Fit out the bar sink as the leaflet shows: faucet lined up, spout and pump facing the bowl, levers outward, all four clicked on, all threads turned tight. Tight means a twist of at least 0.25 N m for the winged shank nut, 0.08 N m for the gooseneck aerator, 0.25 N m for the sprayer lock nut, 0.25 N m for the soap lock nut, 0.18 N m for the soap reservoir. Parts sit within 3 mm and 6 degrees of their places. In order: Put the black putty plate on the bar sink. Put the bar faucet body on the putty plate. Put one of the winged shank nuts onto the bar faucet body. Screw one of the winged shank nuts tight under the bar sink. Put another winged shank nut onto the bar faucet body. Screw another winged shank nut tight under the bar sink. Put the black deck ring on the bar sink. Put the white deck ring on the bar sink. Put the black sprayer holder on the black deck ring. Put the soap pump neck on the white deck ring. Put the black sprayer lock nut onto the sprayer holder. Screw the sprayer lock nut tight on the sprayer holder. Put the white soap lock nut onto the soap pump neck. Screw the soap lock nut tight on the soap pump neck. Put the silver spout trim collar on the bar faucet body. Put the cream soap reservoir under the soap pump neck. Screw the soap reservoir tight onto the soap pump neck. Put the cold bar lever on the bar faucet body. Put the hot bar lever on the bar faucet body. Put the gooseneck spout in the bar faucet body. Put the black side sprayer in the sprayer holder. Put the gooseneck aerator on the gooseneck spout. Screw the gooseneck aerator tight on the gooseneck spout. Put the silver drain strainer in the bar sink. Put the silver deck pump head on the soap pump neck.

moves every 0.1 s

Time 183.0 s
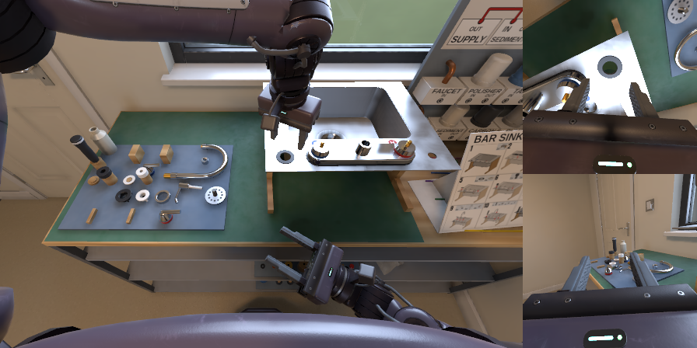C553 R508617291413480546547500588057e622588220 L515596344508599514413500549058e444514299 E500553

L469510503
L460513504499500501500
L454516505498500501500
L452517505
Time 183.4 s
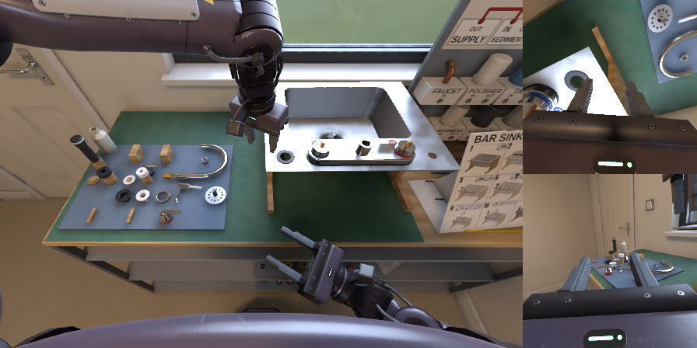C553 R508617291413481546547500588057e622588220 L499602346507599513413500549049e432516299 E500553

L451518505499500501500
L451518505498500501500e472506494
L451517505498500501500
L451517506499500501500
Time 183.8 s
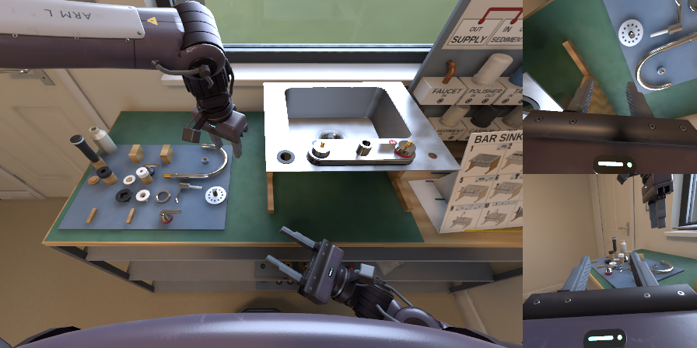C553 R508617291413481546547500588057e623588220 L478610348506599510413500549049e418520296 E500553

L451517506499500501500
L451517505498500501500
L451517505
L451518506499500501500e478516493
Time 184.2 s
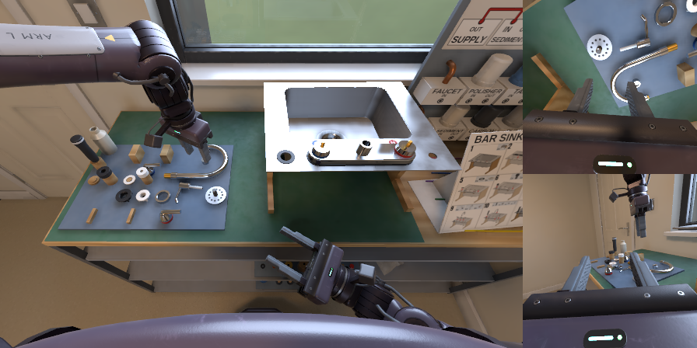C553 R508617291413481546547500588057e623588220 L456618351505600508413500549049e406524292 E500553

L451518506499500501500e481516494
L451517506499500501500e483517494
L452517505498500501500e485518495
L452517505e488517496
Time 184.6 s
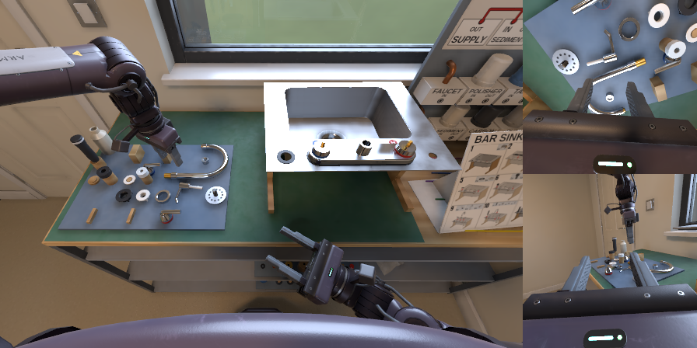C553 R508617291413481546547500588057e623588220 L437625354504600506413500549049e398532289 E500553

L452517506499500501500e489517496
L452517506499500502500e492517498
L451517505499500502500
L452517505499500501500e497515501
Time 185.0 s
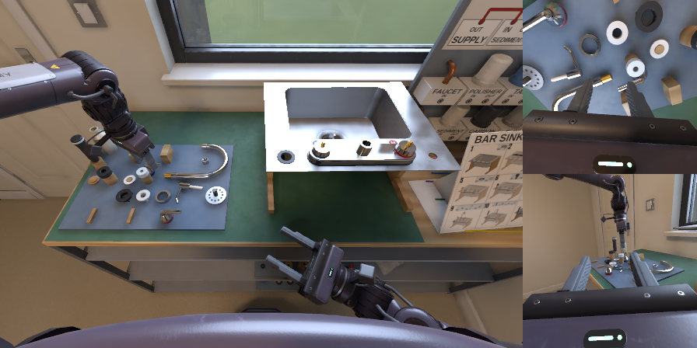C553 R508617291413481546547500588057e623588220 L413635357502600503413500549049e394539287 E500553

L453517506499500501500e500517504
L455517505499500501500e504517507
L463517504499500501500e504518507
L473516503
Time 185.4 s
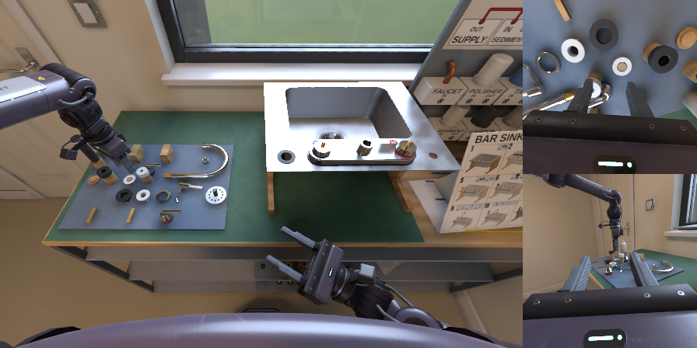C553 R508617291413481546547500588057e623588219 L393643360501600501413501549049e394546289 E500553

L484513501500500501500
L492509500
L498504499
hold
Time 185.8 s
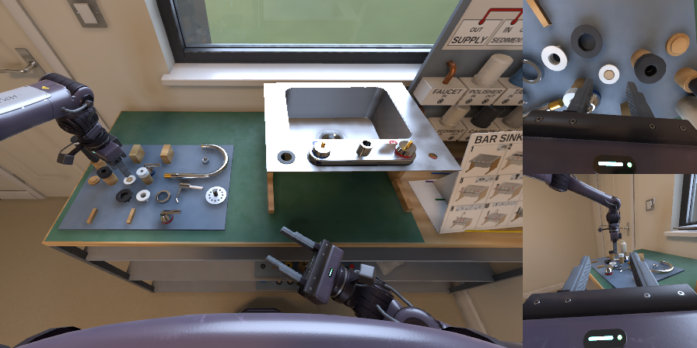C553 R508617291413481546547500588057e623588219 L388648360501600501413500549049e395550290 E500553

L501499499
hold
L501500499
L501502499
L501506499499500500500
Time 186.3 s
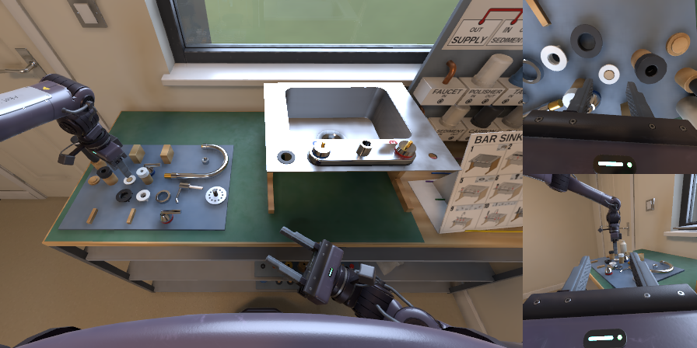C553 R508617291413481546547500588057e623588219 L388648360500600501413500549049e396550291 E500553

L502510499
L502514499
L501516500500500501500
L500516499
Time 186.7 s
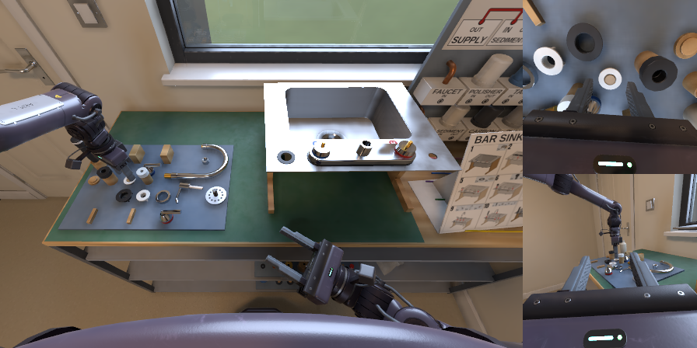C553 R508617291413481546547500588057e623588219 L389653361500600500413500549049e398554293 E500553

L501513499
L501510499
L501507498
L500504499
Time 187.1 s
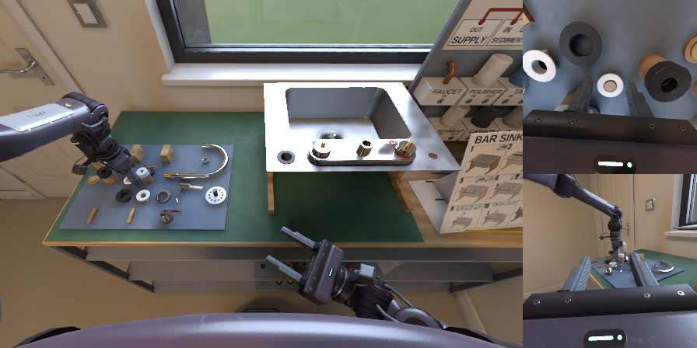C553 R508617291413481546547500588057e623588219 L389660360500600499413500549049e399557294 E500553

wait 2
L501499498500500500460
L501499498500500500460
L500499499500500500460
hold
